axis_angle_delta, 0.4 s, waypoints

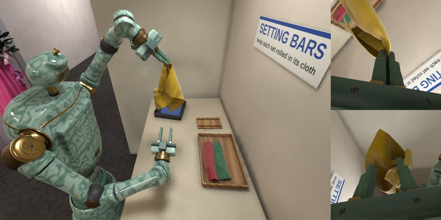R 559 -12 250, 9 93 37, -100 9 0, 35. L 572 71 561, 70 8 -71, 58 52 63, 3. Base. Camera 616 -607 786, -8 82 -57, 100 5 -5

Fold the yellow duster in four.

right position: 0.1 0.2 -0.1; rotation: 0.99 0.11 0.00 1.4
left position: -1.1 -0.2 0.5; rotation: 0.24 -0.04 -0.97 11.5; gripper: 0.1
base: 0.0 0.0 0.0
